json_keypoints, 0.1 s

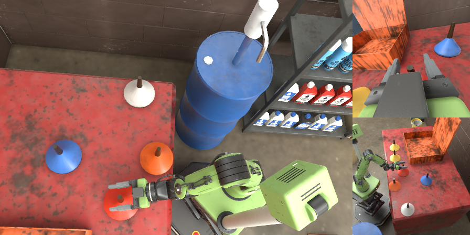R 304 437 137, 57 80 -20, 82 -58 0, 65. Camera 144 463 1227, 20 -34 -92, -68 -72 12
{"arm": {"points": [235.6, 340.8, 161.6, 268.9, 461.2, 137.1, 338.2, 412.1, 137.3]}}

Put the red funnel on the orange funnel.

{"arm": {"points": [236.3, 341.8, 158.9, 269.6, 462.3, 134.6, 338.9, 413.2, 134.8]}}
